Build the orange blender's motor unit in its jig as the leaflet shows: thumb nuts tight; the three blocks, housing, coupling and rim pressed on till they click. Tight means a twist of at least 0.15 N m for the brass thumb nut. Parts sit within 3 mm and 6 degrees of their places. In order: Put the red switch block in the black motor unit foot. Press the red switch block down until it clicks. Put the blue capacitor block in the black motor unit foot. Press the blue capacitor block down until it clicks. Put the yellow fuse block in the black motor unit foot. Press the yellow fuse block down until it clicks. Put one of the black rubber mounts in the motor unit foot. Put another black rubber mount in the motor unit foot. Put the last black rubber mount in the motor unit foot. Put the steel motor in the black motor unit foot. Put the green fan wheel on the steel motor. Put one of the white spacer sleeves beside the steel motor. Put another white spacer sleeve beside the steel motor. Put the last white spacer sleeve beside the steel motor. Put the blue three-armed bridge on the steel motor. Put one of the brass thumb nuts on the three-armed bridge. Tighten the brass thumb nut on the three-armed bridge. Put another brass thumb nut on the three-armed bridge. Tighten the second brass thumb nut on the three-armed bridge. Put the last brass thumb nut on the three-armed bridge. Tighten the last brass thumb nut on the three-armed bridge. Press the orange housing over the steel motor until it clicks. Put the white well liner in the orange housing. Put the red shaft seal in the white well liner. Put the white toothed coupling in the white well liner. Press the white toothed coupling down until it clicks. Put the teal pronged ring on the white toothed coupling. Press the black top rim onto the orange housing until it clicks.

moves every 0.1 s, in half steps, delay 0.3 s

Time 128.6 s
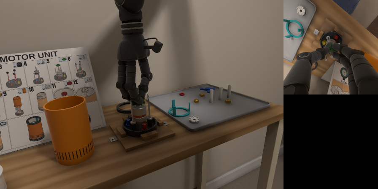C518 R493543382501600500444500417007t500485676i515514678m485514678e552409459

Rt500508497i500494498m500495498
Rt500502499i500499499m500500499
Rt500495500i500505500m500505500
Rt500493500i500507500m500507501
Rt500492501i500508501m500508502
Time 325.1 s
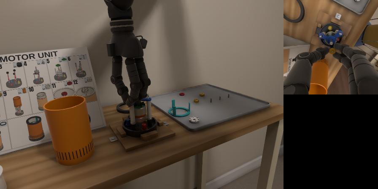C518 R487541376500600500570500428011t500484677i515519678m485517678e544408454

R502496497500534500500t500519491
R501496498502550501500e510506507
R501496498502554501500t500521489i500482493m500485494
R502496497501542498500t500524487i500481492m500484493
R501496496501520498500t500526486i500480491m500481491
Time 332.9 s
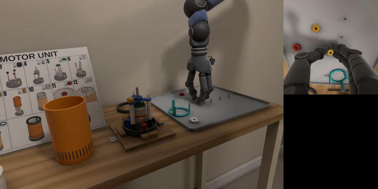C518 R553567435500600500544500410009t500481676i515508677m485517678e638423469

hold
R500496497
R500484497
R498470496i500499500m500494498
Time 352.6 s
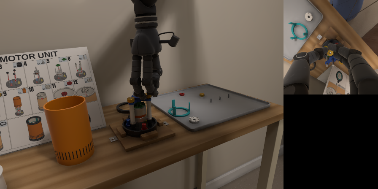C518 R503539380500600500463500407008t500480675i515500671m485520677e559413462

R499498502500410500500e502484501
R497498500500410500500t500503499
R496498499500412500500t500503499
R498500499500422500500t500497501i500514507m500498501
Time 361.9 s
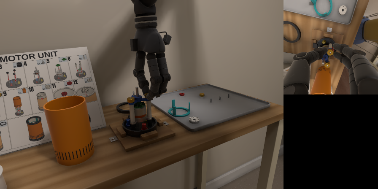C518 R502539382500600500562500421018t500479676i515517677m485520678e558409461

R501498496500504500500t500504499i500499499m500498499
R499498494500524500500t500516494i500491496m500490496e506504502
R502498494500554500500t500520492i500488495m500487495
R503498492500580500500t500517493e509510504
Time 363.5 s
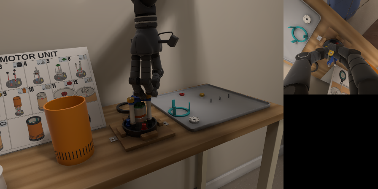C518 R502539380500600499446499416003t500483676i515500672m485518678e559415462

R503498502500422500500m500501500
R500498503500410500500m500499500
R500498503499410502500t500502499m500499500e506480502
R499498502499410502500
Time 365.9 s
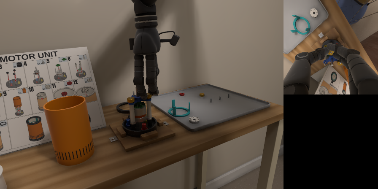C518 R503539380500600500465500406001t500484675i515497672m485517678e558413462

R501500496500476500500m500503499
R501500498499448502500m500502500
R502500501497422500500m500500501e511490505
R500498503500412500500t500501500
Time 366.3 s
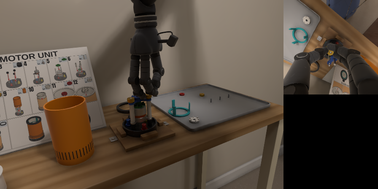C518 R502539380500600500445500417004t500482675i515498671m485518678e558414461

R498498503500410500500m500499500
R499498502500410500500
R496498502500410500500e506486502
R496498502500410500500t500502499
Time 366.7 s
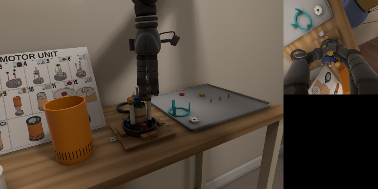C518 R503539380500600500488500401007t500480674i515500672m485520678e558411462

R497496500500414500500t500502499e503486502
R497494500500422500500
R498498499500448500500t500503499
R500500497500478500500
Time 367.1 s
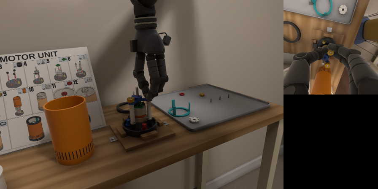C518 R502540382500600500561500421007t500480675i515500672m485519678e558409461

hold
R501498496500500500500
hold
hold
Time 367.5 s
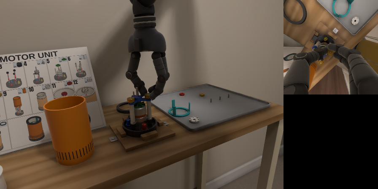C518 R502539382500600500588500452006t500481674i515500672m485519678e558407461

R500498497
R500500497t500496502i500515506m500497500
Rt500499501i500510505m500498499
Rt500511496i500498501m500489496
Rt500524489i500482493m500481492
R498498496500502500500t500522490i500484493
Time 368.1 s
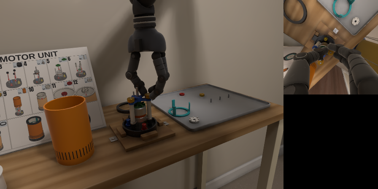C518 R502539382500600500588500452008t500481674i515502673m485519678e558407461

R501498496500512500500
R502496494500526500500t500519491m500480492e509502504
R503496492500554500500t500522490i500493497m500478491
R504498491502578501500t500519491i500495498m500479492e509514504
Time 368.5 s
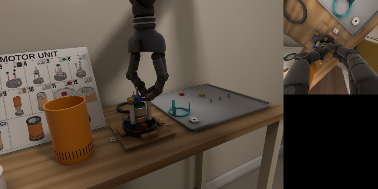C518 R501540382500600500587500451001t500484674i515497672m485517677e558407461

R505498489502588501500t500518492i500496498m500480492
R504498488501592498500t500516493i500498499m500481493
R501498488501592498500t500515494i500499500m500482494
R499498487500592500500t500514494m500484494e503512502
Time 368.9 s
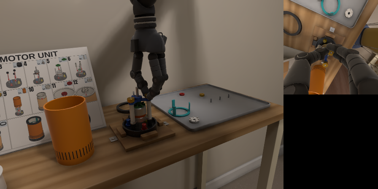C518 R502539382499600500563500422000t500484674i515496672m485517677e558409462

R499498487500592500500t500513494i500501500m500485494e503508502
R498498489500588500500t500512495i500501500m500487495e505512504
R495498489500578500500t500508497m500490497
R496498492500552500500t500503499m500497499
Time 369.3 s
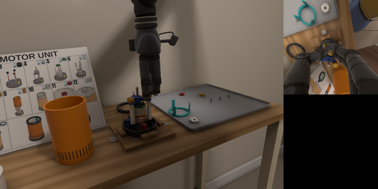C518 R503539381500600500498500400001t500483675i515496672m485517678e559412462

R497498493500522500500t500499500m500501500
R498500496500496500500t500499500i500502500m500502500
R500500497500476500500t500498499i500503500m500503500
R502498501500448500500
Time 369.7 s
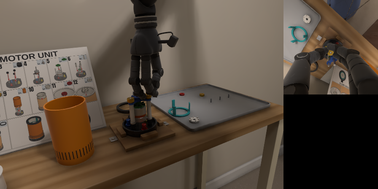C518 R502539380500600500446500416003t500482675i515497672m485517678e559414462

R500498503500422500500t500500499e503486502
R500498503500410500500m500499500
R502496501500410500500t500501500m500499500
R502498501500410500500e506486502
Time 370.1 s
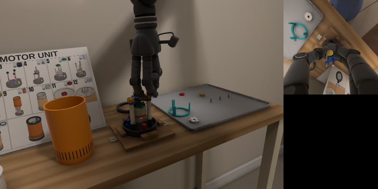C518 R502540380500600500463500407009t500478675i515500672m485519678e559414462

R498498503500410500500
R498496503500410500500
R496494502500414500500t500501500e502482501
R497498500500422500500t500500502i500515506m500497501
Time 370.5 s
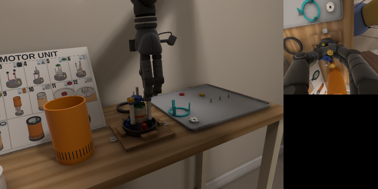C518 R502540381500600500531500405009t500479675i515500672m485519678e558411461

R498498499500450500500t500501502m500496501
R500500497500480500500t500502501m500496500
R500498497499506502500t500503499i500498500m500496498
R499498494500526500500t500514494i500486495m500487494
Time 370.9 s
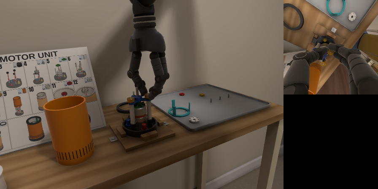C518 R502539382500600500583500444009t500479675i515503674m485519678e557407461

R502498494500554500500t500523489i500479491m500480491e506508502
R503498492502578501500t500517492i500487494m500484493
R504496491502590501500t500513495i500496499m500485495
R504496488500592500500t500512495i500501501m500486495e508516503
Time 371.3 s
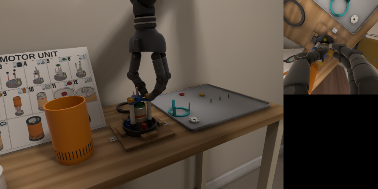C518 R502539382500600500582500443009t500481676i515509677m485517678e558408461

R501496488500590500500t500511495i500502501e503514502
R499496487500590500500t500509497i500503502m500488496e503516502
R498498489500592500500t500508497i500504502m500490496e505514504
R498498489500588500500t500507498i500504502m500490497
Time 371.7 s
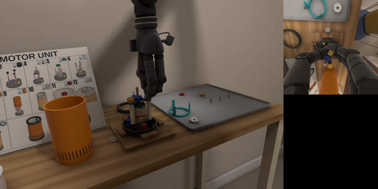C518 R502540381500600500532500405002t500483675i515498673m485517678e559410462

R497498490501578498500t500505498i500502501m500494498
R497498493500552500500t500502499i500499499m500498499
R499498494500522500500t500500499m500501500
R500498497500496500500t500499500i500500499m500502500
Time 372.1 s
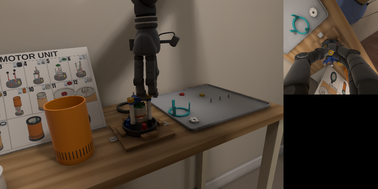C518 R502539380499600500465500406005t500482676i515501674m485517678e559413462

R498498499500476500500t500498500i500503500m500503500
R500498500500448500500t500498500m500504500e505490504
R502498501500422500500
R502496501500412500500m500501500
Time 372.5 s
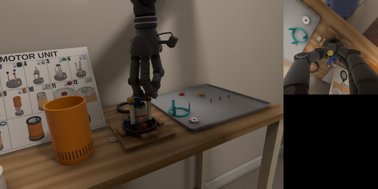C518 R502540379500600500446500416007t500479676i515501674m485517678e559415462

R502496501500410500500e503484502
R500498503500410500500
R499498504500410500500
R499500502500410500500t500501500i500510502e506490502
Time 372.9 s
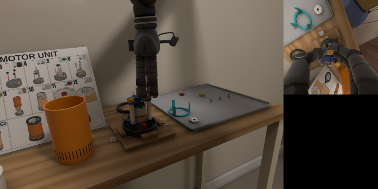C518 R502539380500600500496500400013t500477676i515504674m485521678e559413462

R496496502499414502500t500502500i500513503
R497496500500422500500t500503501i500509504m500496500e503486502
R497496500500450500500t500504501m500495500
R498500496500480500500t500504500m500495500
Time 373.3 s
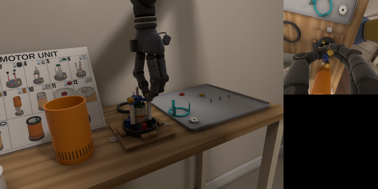C518 R502540382500600500562500421013t500478676i515506674m485521678e558409461

R501500496500506500500t500507497i500495498m500494498
R502498494500526500500t500515493i500488495m500487495
R503498492500554500500t500519491i500486494m500484493
R504498491500578500500t500515493i500492496m500487494e509512501
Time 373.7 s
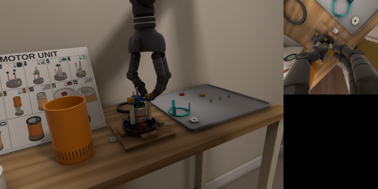C518 R502539382500600500587500451013t500481677i515515678m485518679e558407461

R505498489500588500500t500516493i500496498m500485494e506512505
R504496488501592498500t500515494i500499500
R501496488501592498500t500516493
R499496487502592501500e503516502
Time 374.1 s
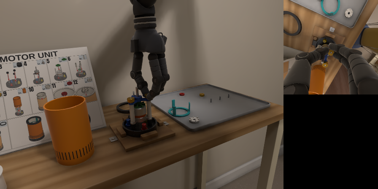C518 R502540382500600500563500422004t500484675i515503673m485517678e558409462

R499498487502590501500t500515494e503512502
R497498488500588500500e505514504
R495496489500580500500t500511496i500501500m500490496e505512504
R497496490500552500500t500504499i500501500m500497499
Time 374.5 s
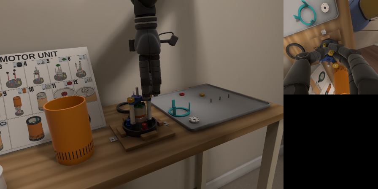C518 R503540381500600500506500400004t500483675i515502673m485517678e559412462

R497498493500520500500t500499500m500501500
R498498496500496500500t500498499i500502500m500502500
R500498497500476500500t500498499i500503500m500503500
R500498500500448500500
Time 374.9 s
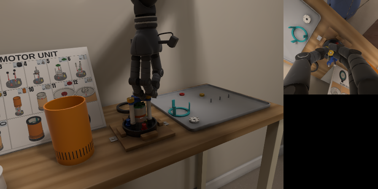C518 R502539380500600500446500416005t500483676i515502673m485517678e558414462

R502498501500422500500m500501500e505490504
R500496503500412500500
R500496503500410500500t500502500m500499500e508488503
R500498503500410500500
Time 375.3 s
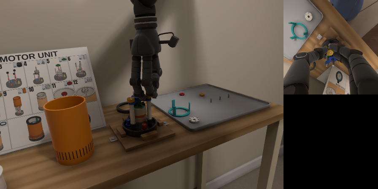C518 R502540380500600500463500407011t500479676i515505673m485520678e559414462

R499498502500410500500e503484502
R499498502500410500500t500502499
R494498501500414500500
R497500500500422500500e504490501
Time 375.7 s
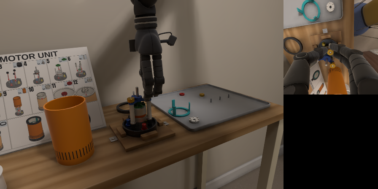C518 R502540381500600500531500405011t500479676i515505673m485520678e559411462

R498496499500450500500
R500496497500478500500
hold
hold
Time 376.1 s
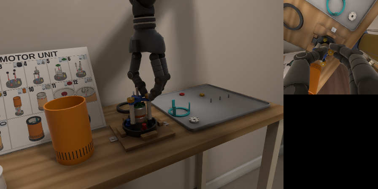C518 R502540382500600500582500443010t500480675i515505673m485519678e557408461

hold
Rt500500501
Rt500497501i500510505m500496500
Rt500503500i500506504m500496499
R499500494t500516494i500495499m500486495
Rt500527486i500481491m500478490
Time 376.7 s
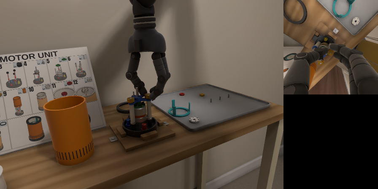C518 R502539382500600500588500452009t500481675i515505673m485519678e557407461

Rt500528485i500480490m500477489
R502498494500512500500t500526487i500487494m500476489
R503496492500528500500t500522489i500496499m500476490
R504496491500554500500t500521490i500498500m500477491
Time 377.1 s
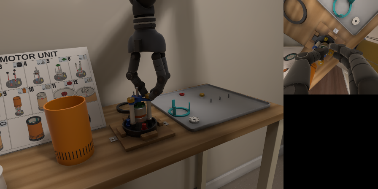C518 R502540382500600500588500452004t500484675i515503673m485517678e557407461

R505498489500578500500t500519492i500500501m500479492e509514504
R504498488500590500500t500517492i500501500m500481492e508514503
R502498487502592501500t500516493i500501501m500482493
R501498486502592501500t500514494i500503501m500484494
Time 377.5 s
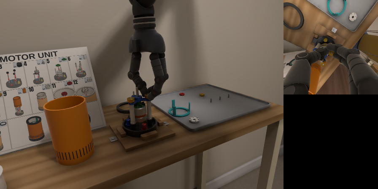C518 R502540382500600500575500433000t500485674i515496670m485518678e558409461

R499498487500592500500t500513495i500503502e503516502
R498498486500592500500i500503502m500486495e503514502
R497498488500588500500t500512495i500503501e504514501
R495498489500580500500t500509496i500501500m500490496
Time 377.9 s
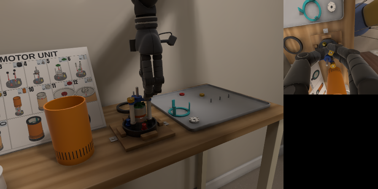C518 R503540381499600500515500401001t500484675i515498671m485517678e559412462

R496498492500552500500t500503499i500499500m500497499
R497500493500522500500t500499500i500499500m500501500
R499500494500498500500t500499500i500501500m500502500
R500498497500476500500t500499499i500503499m500504500
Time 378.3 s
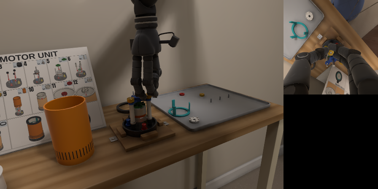C518 R502539380500600500452500412004t500483675i515501673m485517678e558414462

R500498500500446500500t500500499i500503500
R500498503500422500500m500501500e505488504
R500498503500412500500m500499500
R499498502500410500500e503486502
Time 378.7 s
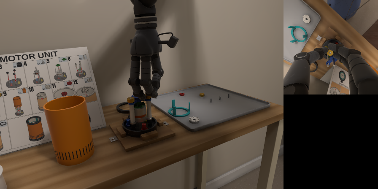C518 R502540379500600500452500412008t500479676i515501673m485519678e558415462

R499498502500410500500t500502500
R499496502500410500500
R499498502500410500500e506488502
R497496500499414502500t500502499
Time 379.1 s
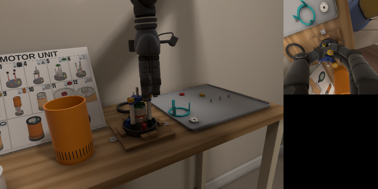C518 R502540380500600500505500400010t500479675i515503673m485520678e558412461

R497496500500422500500t500499501i500512506m500497501e503490500
R497496500500450500500t500498501m500496501
R500498497500480500500t500498501i500508504m500501500
R499500494500506500500t500510496i500492497m500492496
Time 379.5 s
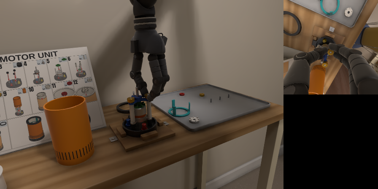C518 R502540382500600500568500427009t500479676i515503673m485519678e558409461

R499500494500526500500t500522490i500481492m500483492
R500500493500554500500t500528486i500478489m500478490e506508505
R504498491500580500500t500524488i500486493m500479491
R505498489500590500500t500521490i500494497
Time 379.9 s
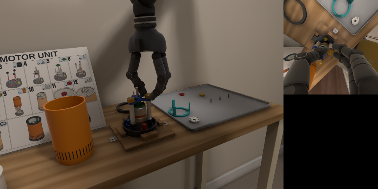C518 R502539382499600500586500449012t500480676i515512678m485518678e558408461

R505500486500592500500t500518492i500497500m500479492e508520503
R503498485500592500500t500517493i500498500m500481492e502514501
R501498486500592500500t500516493i500499500m500482493e503516502
R498500486500590500500t500515494i500501500m500484494e505520504
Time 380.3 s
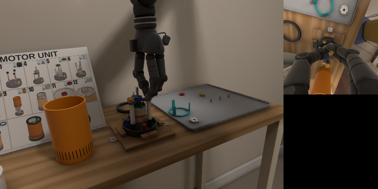C518 R502539382499600500548500412000t500485674i515496671m485518677e559410462

R498500486500588500500t500513495i500502501m500486495e505518504
R497500488498580499500t500509497m500490497
R495500489498552499500t500503499i500499500m500497499
R497500490500522500500t500500499i500500499m500501500
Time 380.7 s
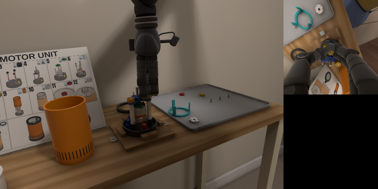C518 R502539381499600500489500401001t500484675i515496672m485517677e558413462

R499500494500496500500t500499499i500501500m500502500
R500500497500476500500t500499499i500503500m500504500
R500500500500448500500e506492505
R502498501500422500500m500501500
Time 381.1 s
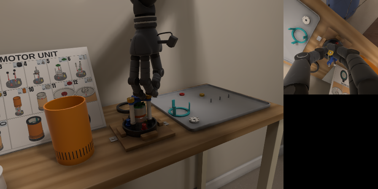C518 R502539379500600500444500417004t500481676i515497672m485517678e558415461

R500498503500412500500m500499500
R500498503499410502500t500502499e508488503
R499498502499410502500
R499496502500410500500
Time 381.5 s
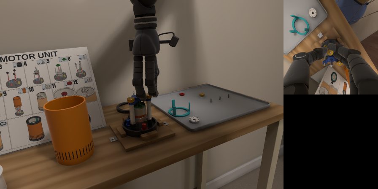C518 R502540380500600500480500402009t500478675i515500672m485520678e558413461

R497496500500410500500t500502499e503486500
R496498502500414500500
R497498500500422500500t500497502i500515506m500497501
R498496499500450500500t500496502m500496501
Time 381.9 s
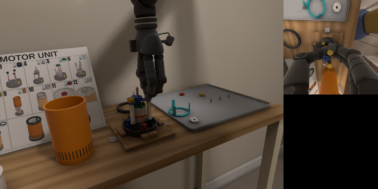C518 R502540381500600500547500412008t500479675i515500672m485519678e558410462

R500498497500480500500t500497502m500501500e503492502
R499500494500506500500t500509497i500492498m500492496
R499502494500526500500t500522491i500479492m500483492
R502500494500554500500t500530484i500473487m500476488
